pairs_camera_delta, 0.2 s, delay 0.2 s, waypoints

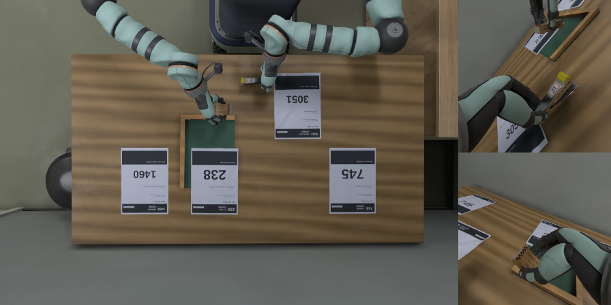R -20 -124 1218, 50 -1 87, 0 100 1, 27, tips 13 18 105, 17 58 105, 3 58 105. L 109 -220 1265, -1 -1 100, 4 -100 0, 11, tips 15 -26 105, 16 -49 105, 4 -49 105. Base. Camera 1313, 2 1 -100

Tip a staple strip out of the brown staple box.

R: position x=+1 y=+0 z=+0 rotation rx=+0.0 ry=-0.1 rz=-0.1 grip=-14 thumb thumb_x=+0 thumb_y=+9 thumb_z=-2 index index_x=+0 index_y=-4 index_z=-1 middle middle_x=+0 middle_y=-4 middle_z=-1 | L: position x=-20 y=+0 z=+31 rotation rx=+0.0 ry=-0.3 rz=+0.0 grip=-10 thumb thumb_x=+1 thumb_y=-21 thumb_z=-8 index index_x=+0 index_y=+14 index_z=-6 middle middle_x=+0 middle_y=+6 middle_z=-3 | base forward=+0 left=+0 turn_left=+0.0
